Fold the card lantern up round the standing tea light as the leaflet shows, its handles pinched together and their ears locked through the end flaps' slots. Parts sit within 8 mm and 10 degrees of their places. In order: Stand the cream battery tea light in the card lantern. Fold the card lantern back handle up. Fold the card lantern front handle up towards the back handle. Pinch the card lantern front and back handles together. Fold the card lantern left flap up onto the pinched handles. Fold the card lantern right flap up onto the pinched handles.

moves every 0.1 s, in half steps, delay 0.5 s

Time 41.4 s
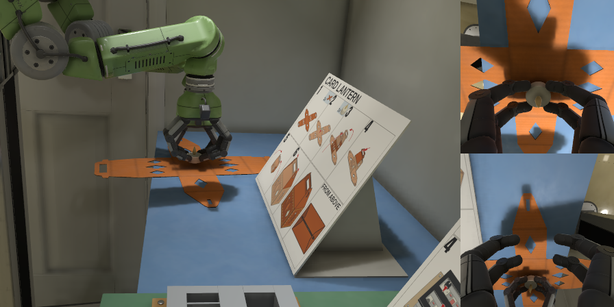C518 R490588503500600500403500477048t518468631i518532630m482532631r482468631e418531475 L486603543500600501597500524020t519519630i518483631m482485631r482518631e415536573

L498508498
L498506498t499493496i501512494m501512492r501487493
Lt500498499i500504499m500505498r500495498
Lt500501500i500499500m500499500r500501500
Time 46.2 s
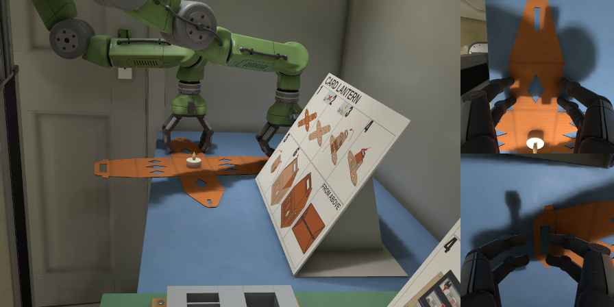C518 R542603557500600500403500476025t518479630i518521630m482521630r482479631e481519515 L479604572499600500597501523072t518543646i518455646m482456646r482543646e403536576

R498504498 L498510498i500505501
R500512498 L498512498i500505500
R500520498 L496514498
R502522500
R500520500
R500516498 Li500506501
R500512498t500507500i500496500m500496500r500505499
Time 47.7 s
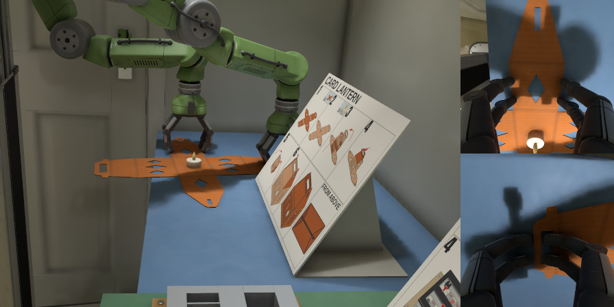C518 R542609557500600500403500476016t518485630i518517630m482517630r482484630e483518516 L479604572498600500597502523072t518543646i518456646m482456646r482544646e403536576

Rt500503500i500500501m500500501r500499500
Rt500504501i500501500m500500499r500500499
Rt500501499i500496498m500496498r500504498 Lr500499499
R498502498t500504496i500490494m500490494r500510494
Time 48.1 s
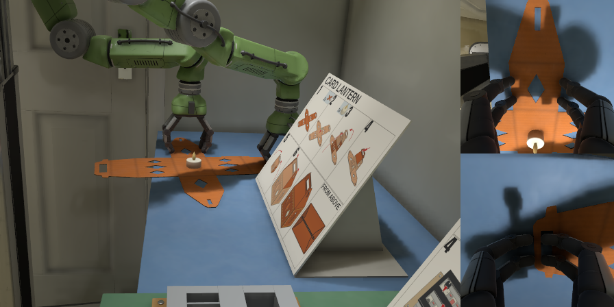C518 R542609557500600500403500476008t518488630i518512630m482512630r482489630e483518516 L479604572498600500597502523072t518543646i518456646m482457646r482544646e403536576

R498498498500500498500t500507494i500484491m500484491r500515492 Li500507501
R498490498501500492500t500509493i500483490m500483490r500516490
R496478498503500486500t500509494i500484490 Lr500500501
R494466499506498479500
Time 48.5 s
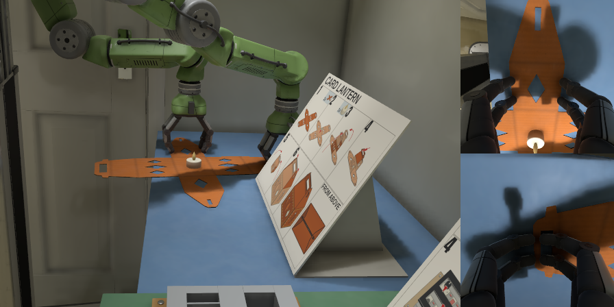C518 R542608557500600500403500476005t518490631i518511631m482511631r482490631e483518516 L479604572499600500597501523071t518543646i518456646m482457646r482544646e403536576

R492460497506498473500r500517490 Lt501501500
R488456497507500469500 Li500508500r500501500
R486452495507500467500 Lr500501500
R480450496509498465500
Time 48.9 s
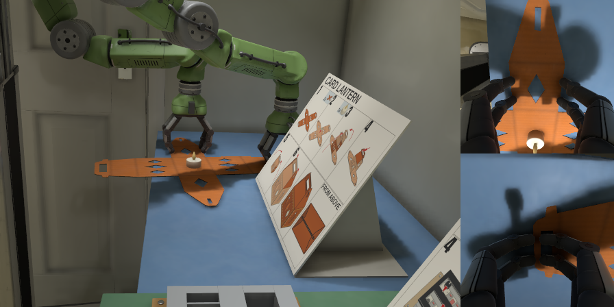C518 R542608557502600500403502477005t518490630i518511631m482511631r482490631e481520515 L479604572498600500597502523071t518543646i518456646m482456646r482543645e403536576

R475448494509500463500 Lt499500500
R471448492509500463500
R467448493509500463500 Lt499499500
R463448491507500465500
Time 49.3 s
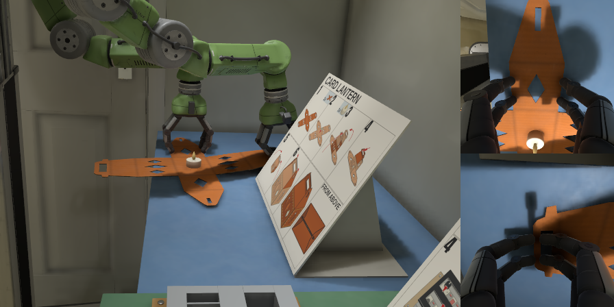C518 R542600557520598505405520477005t518490631i518511631m482511631r482489631e468529508 L479604572498600500597502523072t519544646i518456646m482457646r482543646e403536576

R457450490507500465500
R449452488509498465500 Lr500501501
R441452487509498465500
R433458486507500465500 Lm500501501
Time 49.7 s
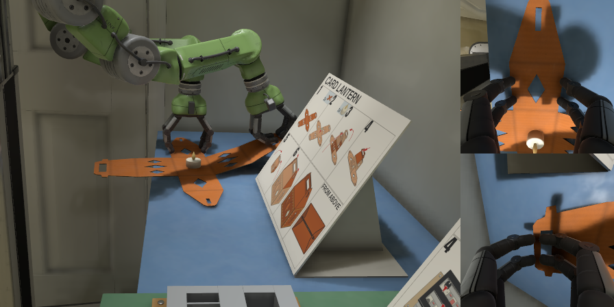C518 R538589556544589511413546479005t518490631i518511631m482511632r482489631e452537499 L479604572498600500597502523072t518544646i518457646m482457646r482543646e403536576

R426464484507500467500
R422472482507500469500
R422476482506500471500i500483488m500482487 Lr500501500
R422484482506500473500t500506497i500482486m500482485r500514493 Li500506500
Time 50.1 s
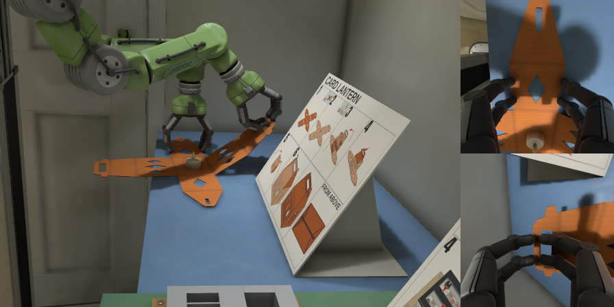C518 R531577554565574516428567483005t518490631i518511631m482510632r482489631e438541488 L479604572498600500597502523071t518544646i518457646m482457646r482543646e403536576

R420492481506500477500t500505499i500482486r500512495
R420500481504500480500
R420506481504500482500t500503502r500509498 Li500505501
R420512481505498486500 Li500504501m500500501
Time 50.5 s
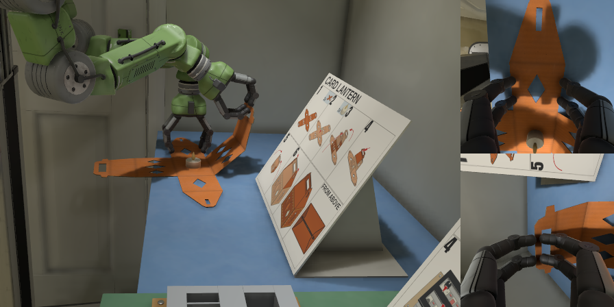C518 R517568551581556520446583487004t518492628i518512633m482512633r482492628e426542474 L479604572499600500597501523070t518543646i518457646m482457646r482543646e403536576

R420516479503498488500t500503501i500482488m500482487r500509498
R422518478t500501503i500487491m500487490r500502501
R424518478502500496500t500498504i500490493m500490492r500499503 Li500503501
R428518480502500500500
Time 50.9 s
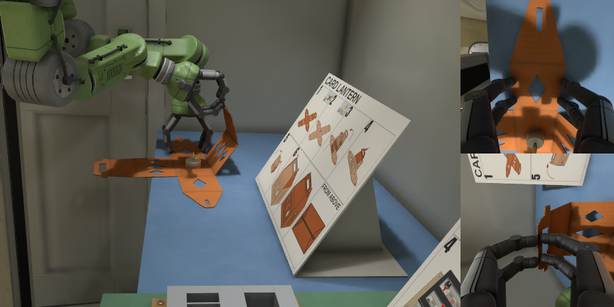C518 R501565547589541521460591490001t518495626i518512633m482512634r482495626e425540460 L479604572499600500597501523069t518543646i518458646m482457646r482544646e403536576

R434520481500500504500 Lm500500501
R448520482499498506500 Li500502501
R465516487499498506500 Lr500500499
R481512492499500506500
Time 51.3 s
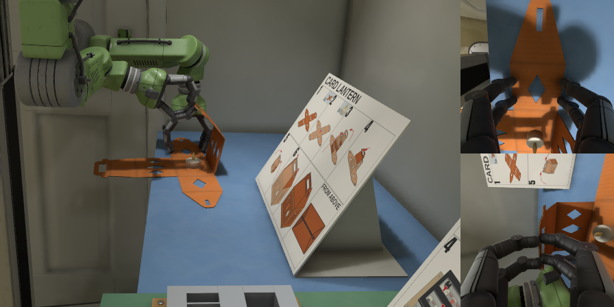C518 R484567543592533522468594492000t518496624i518511633m482511634r482500624e432539453 L479604572499600500597501523069t518543646i518458646m482457646r482544646e403536576

hold
R498504494t500497504i500492493m500492493r500498503 Li500501500
Rt500492505i500499495m500499495r500491505 Lr500500501
R498502494498498502500t500487506i500507497m500506496r500484506
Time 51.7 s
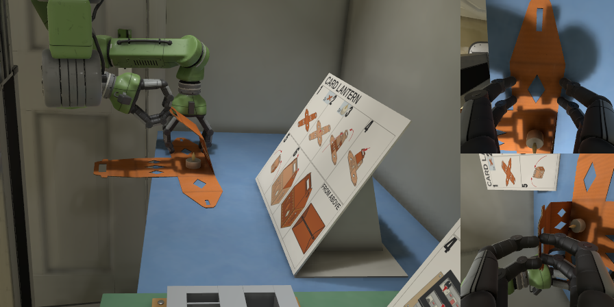C518 R471570540592534522467594492000t518496624i518511633m482511634r482499624e440539454 L479604572499600500597501523069t518543646i518458646m482457646r482544646e403536576

R494504495497498508500t500486506i500509497m500509497r500482506
R488506497495500516500t500496502i500505501m500505501r500492503 Lt501501500i500500501m500500501
R484510497494500527500t500495501i500507501m500507501r500492501
R480512498493500533500t500495500i500505500m500506500r500494500
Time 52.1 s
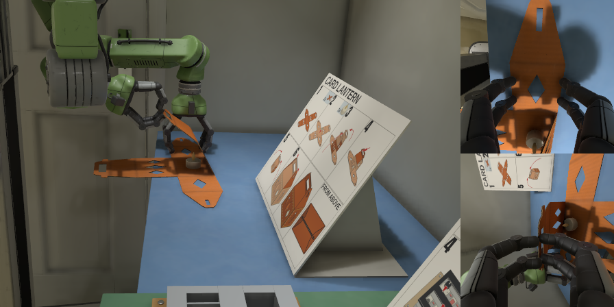C518 R468572539591536522465593492000t518496624i518511633m482511634r482499624e441539455 L479604572499600500597501524069t518543646i518458646m482457646r482544645e403536576

R478514496491500537500t500494500r500494500
R471518492491500537500t500497500i500503500m500503500 Li500500501
R463522491491500537500
R455530490491500537500 Li500499501
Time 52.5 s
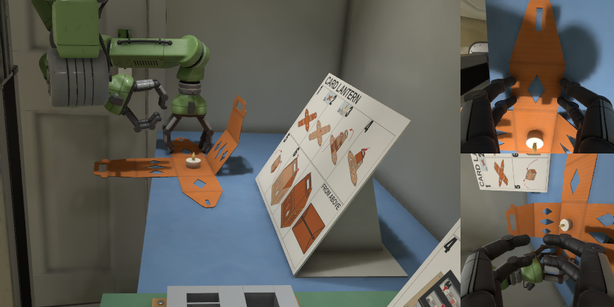C518 R467573538589541522460591490018t518482630i518517630m482517630r482483630e441538454 L479604572499600500597501523070t518543646i518458646m482456646r482544646e403536576

R449536488491500539500
R443544487489500539500
R437548485489500539500 Lr500499500
R432554484489500539500 Lr500499499
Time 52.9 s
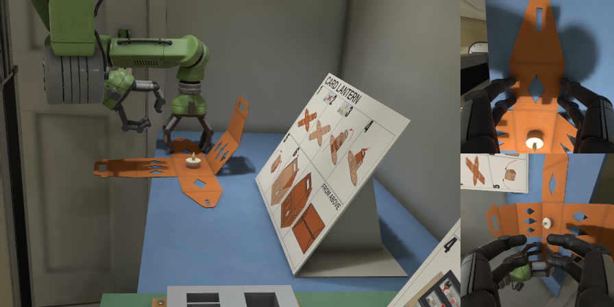C518 R462576537576562519439578485028t518478630i518522630m482522630r482478630e440537453 L479604572499600500597501523070t519544646i518457646m482456646r482544646e403536576

R428556484491500537500
R428558484493500533500 Li500498501
R434554483494500529500 Lm500501500r500501500
R449544488496500522500
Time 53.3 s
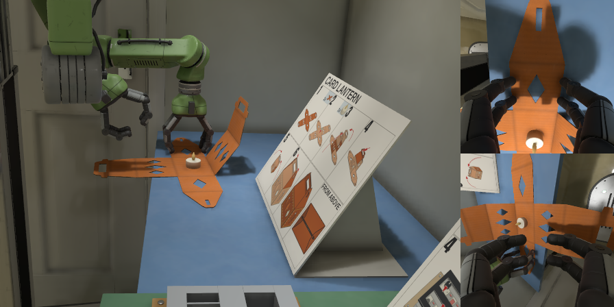C518 R451584534557581514421559481028t518477631i518522630m482522630r482477630e440537453 L479604572499600500597501523070t519544646i518457646m482456646r482544646e403536576

R467530493497500514500
R484518497
hold
R500502500
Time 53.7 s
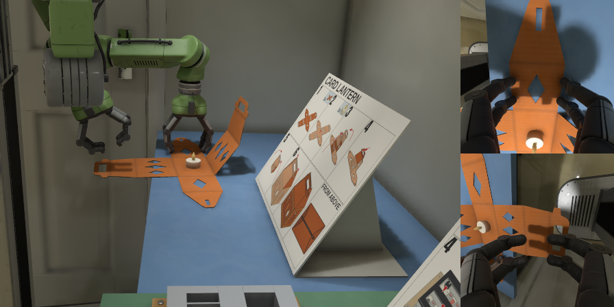C518 R436596531536593509410537478028t518477631i518522630m482522630r482477630e440539453 L479604572499600500597501523070t519544646i518457646m482456646r482542645e403536576

Li500497501m500501501
hold
hold
hold
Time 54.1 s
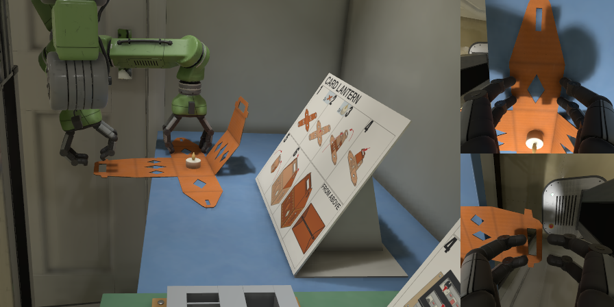C518 R428602529526596507406527477028t518477631i518522630m482522630r482477630e441540454 L479604572499600500597501523071t519544646i518457646m482456646r482543645e403536576

R502502502
Lm500502501
Li500497501
R500500502
Li500496501
R500502502
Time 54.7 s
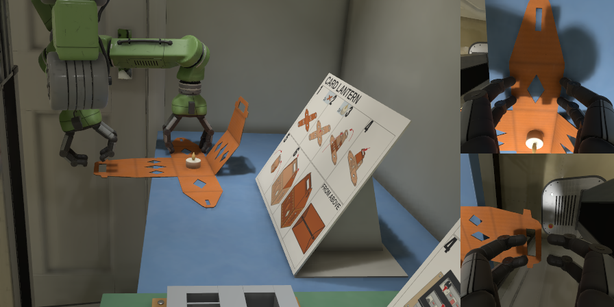C518 R428603529525597507406526477028t518477631i518522630m482522630r482477630e441540454 L479604572499600500597501523071t519544646i518457646m482456646r482543645e403536576

R500510502 L496514500
R500518504498502500500
R500526504
R501526506500502502500 Lm500503501
R500524502
R500516502t500505500i500497500m500497500r500503500
R500510500t500507500i500495500m500495500r500505500
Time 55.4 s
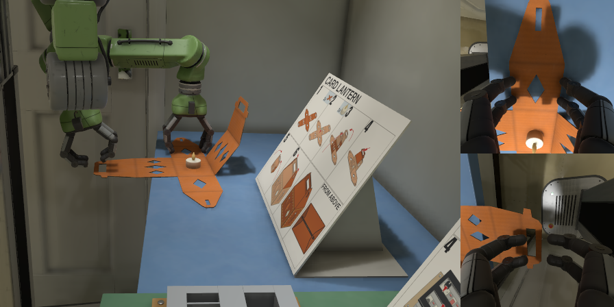C518 R428604529525596507406526477028t518477631i518522630m482522630r482477630e441540454 L479604572499600500597501523071t519544646i518457646m482456646r482543645e403536576

hold
R500502500i500495500m500495500r500505500
Rt500502500i500495500m500495500r500505500 Lm500504501
Rt500497500i500495500m500495500r500505500
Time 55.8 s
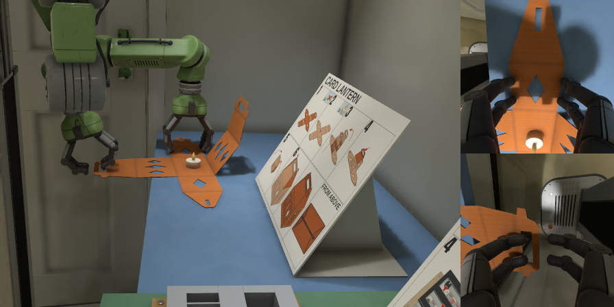C518 R428609530525597506406525478028t518477631i518522630m482522630r482477630e440541455 L479604572499600500597501523071t519544646i518457646m482456646r482543645e403536576

Ri500495500m500495500r500505500 Li500496501
Ri500495500m500495500r500499500
Ri500495500m500495500r500499500
Ri500495500m500495500
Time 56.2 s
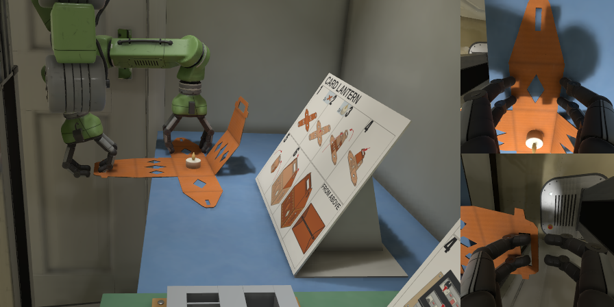C518 R428610530525597506406525478017t518484631i518517630m482518630r482482630e440541455 L479604572499600500597501523071t519544646i518457646m482456646r482543645e404536576

Ri500495500m500495500
Ri500495500m500495500 Lm500505501
Rt500506498i500495497m500496497r500506497
R502496502498500504500t500510496i500491493m500491493r500512494 L496516500t499500500i500495500
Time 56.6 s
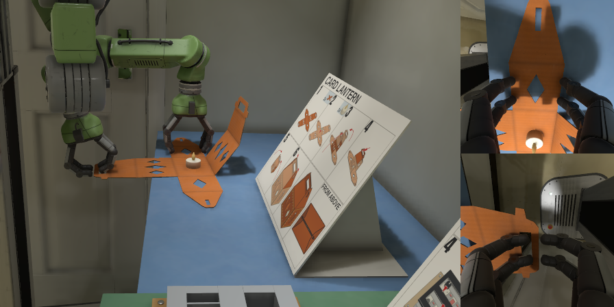C518 R428610530525597506406525478014t518481631i518512630m482512630r482486631e440541455 L479604572499600500597501523071t519544646i518457646m482456646r482543645e404536576

R502490502497500510500t500511495i500488491m500488491r500515492
R502484502496500520500i500490493m500490493r500513493
R502478502494500529500i500489492m500489492r500514492
R504470502493500533500i500488492m500488492r500515491 Li500495501
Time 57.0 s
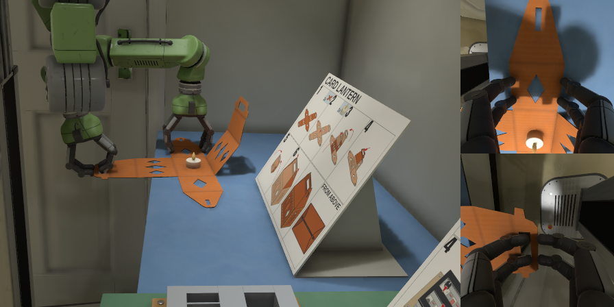C518 R427610530525597506406525478010t518481631i518507631m482507631r482484631e440541455 L479604572499600500597501523071t519544646i518457646m482456646r482543645e404536576

R504464502491500535500t500508495
R506462503491500537500
R510460503491500537500 Lt501500500
R512462503491500537500 Li500496501m500506500
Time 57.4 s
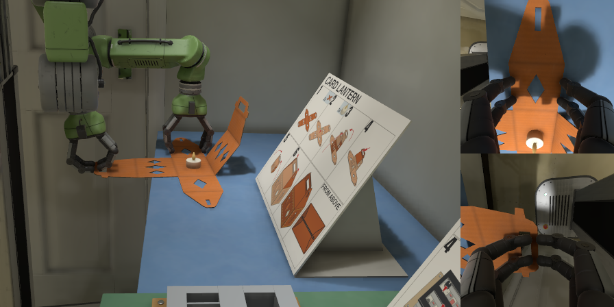C518 R427608530515599503404515478004t518485630i518506630m482506629r482485631e438541454 L479604572499600499597502523071t518544646i518456646m482456646r482543645e404536576

R514464505491500537500
R519468506491500539500
R521470506491498539500
R525474508491498537500 Lt499500500m500506501
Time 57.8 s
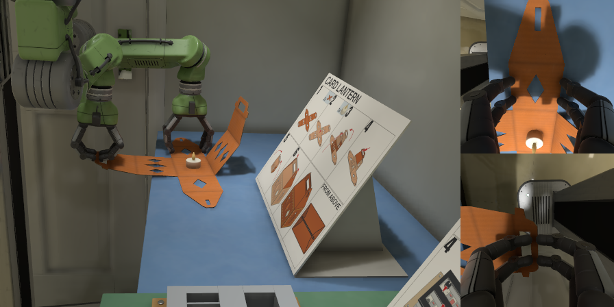C518 R428601530489599497403489478004t518486630i518506629m482506629r482485631e430540454 L479604572498600499597502523072t518544646i518456646m482456646r482543645e404536576

R529474510491500535500 Lm500506501
R533476511493500531500
R535476511494500525500 Lm500506501
R529482508495498516500
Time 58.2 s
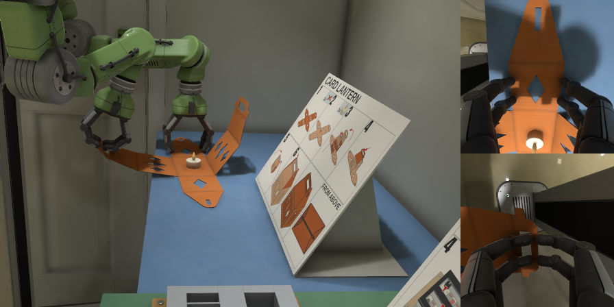C518 R430593530463592492410462479004t518486630i518506629m482506629r482486631e424540463 L479604572498600500597502523071t519544646i518456646m482456646r482543645e404536576

R521488506497498508500
R510494503t500509494i500489494
R504498502t500507496i500492496m500492496r500512493 Lm500507501
R502500500t500502499i500497499m500497499r500505498 Lt501500500
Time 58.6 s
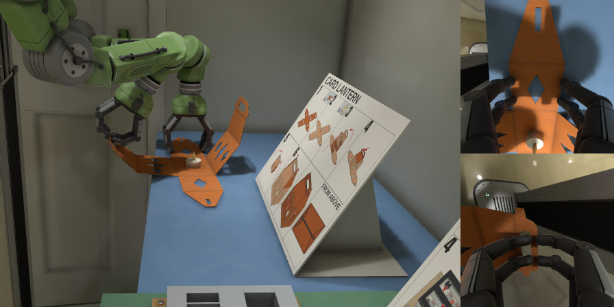C518 R435588531442580487422440482004t518485630i518506629m482506629r482485631e427534475 L479604572498600500597501523071t518544646i518457646m482456646r482543645e404536576

Rt500499500i500501500m500501500r500499500
R500502500502500496500t500498500e496498494 Lt501499500
R496504500503500490500t500500499e489500485
R490508499504500480500t500499500r500499500 Lt500499500
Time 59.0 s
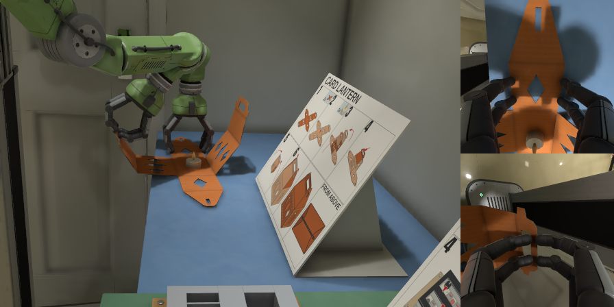C518 R438585532437576486426435483004t518485630i518505628m482505628r482485631e431526481 L479604572498600500597502523071t518544646i518457646m482456646r482543645e404536576

R486512497506500471500t500498500i500502500m500502500r500497500
R484514497507500467500t500492501i500513501m500514501r500492500
R482514496507500467500t500498500i500510501m500510501r500498500 Lt499500500
R484514495507500467500t500495500i500516501m500515501r500494500
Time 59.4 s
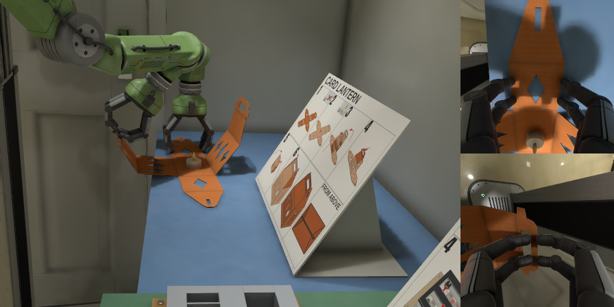C518 R438585532439578486424437482006t518484630i518507629m482506629r482485631e431525481 L479604572498600500597502523071t519544646i518457646m482456646r482543645e404536576

R485514493509500465500t500493501i500513501m500512501r500491500
R487514493509500465500t500491501m500511500 Lm500507501
R489514489509500465500t500501500i500499500m500500501r500500499
R495514486507500465500t500498500i500502500m500502500r500498499e516510447 Le488502501
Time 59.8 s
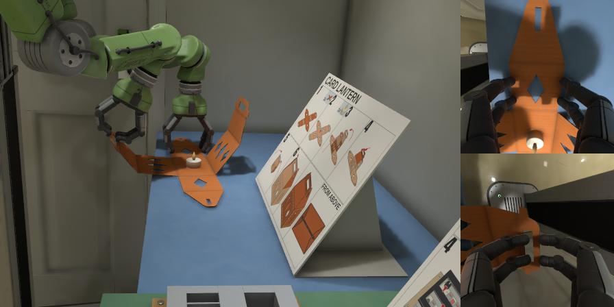C518 R436588532456589490413455480016t518480631i518513629m482513629r482480631e426529473 L479604572498600500597502523071t519543646i518457646m482456646r482543645e404537576

R497514484507500467500t500495500i500506501m500505501r500495500
R497514484509500467500t500493500m500507500r500494500
R497514484509500465500i500505500
R497518488507500467500 Li500495501
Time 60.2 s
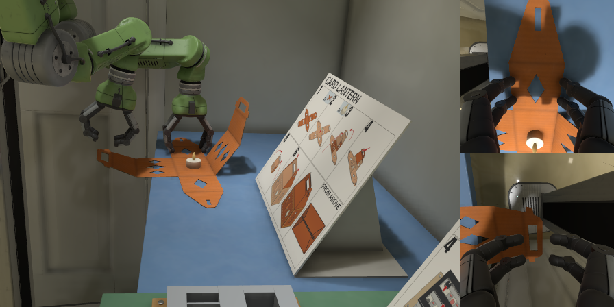C518 R433591530479598495405479478038t518473631i518527630m482526630r482472631e424532461 L479604572498600500597502523071t518543646i518457646m482456646r482543645e404537576

R499518494507500469500
R500516498506500477500
R500510500505500486500
R500506500501500492500
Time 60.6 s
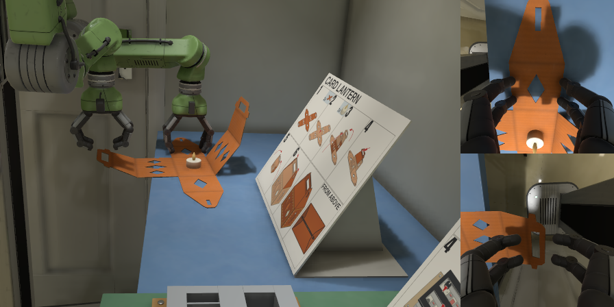C518 R433594527504600501403504477046t518469631i518531631m482530631r482469631e429533451 L479604572498600500597502523071t518543646i518457646m482456646r482543645e404536576

R500502500 Li500495501
R500500500500500500500 Lm500508500
hold
hold
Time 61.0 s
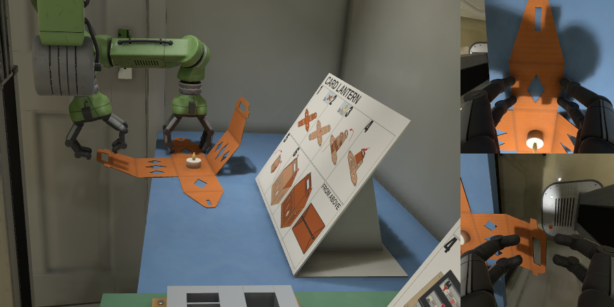C518 R433597526523597506405524478047t518468631i518532631m482532631r482468631e438533448 L479604572498600500597502523071t518543646i518457646m482456646r482543645e404536576

R500504502
R500510502
R504516502
R510520503 Li500494501
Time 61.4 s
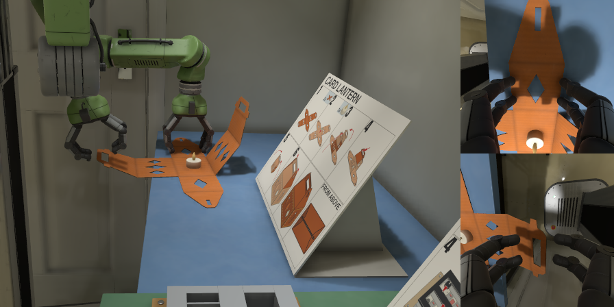C518 R433597526525596506406526478047t518468631i518532631m482532631r482468631e440533449 L479604572498600500597502523071t518543646i518457646m482456646r482543645e404536576

R525518508
R537510511500500502500t500498502i500503504m500503504r500497504
R543490510498500504500t500498503
R545468510499500506500t500498503
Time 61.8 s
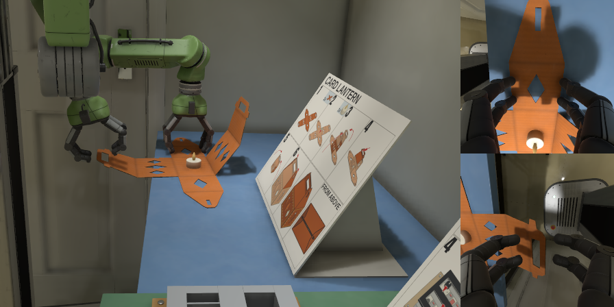C518 R433599526525597506406526478047t518468631i518532631m482532631r482468631e440533449 L479604572498600500597502523071t518543646i518457646m482456646r482543645e404536576

R545450512499500506500t500496506i500504505m500503505r500496505
R543440512499500508500t500498503i500502502m500502502r500498502
R545436514497500508500t500494507i500505508m500505507r500495507
R549438512497500508500t500498502i500501503m500501501r500499501
